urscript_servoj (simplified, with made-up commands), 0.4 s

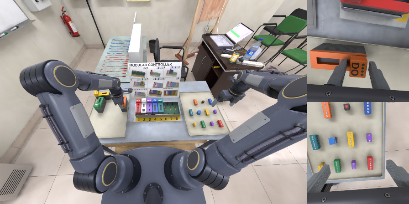R joints 24 18 -9 93 -16 59 -25, 400 -465 180, 0 0 -100, 0 -100 0, 110. L joints -6 39 -8 98 -22 45 107, 488 216 89, 0 1 -100, -100 -4 0, 42. Torso joints 526. Base. Head -2 54. Camera 46 -4 730, 58 -2 -81, -4 -100 0
right: servoj([0.4176, 0.3145, -0.1582, 1.6258, -0.2870, 1.0322, -0.4370])
right: rq_move(0)
left: servoj([-0.1051, 0.6770, -0.1466, 1.7092, -0.3758, 0.7921, 1.8748])
left: rq_move(157)
set_torso([0.526])
set_base([0.000, 0.000, 0.0000])
set_head([-0.0387, 0.9489])

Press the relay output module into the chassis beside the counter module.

left: servoj([-0.1077, 0.6763, -0.1470, 1.7086, -0.3755, 0.7961, 1.8762])
left: rq_move(255)
set_base([0.000, 0.000, -0.0001])
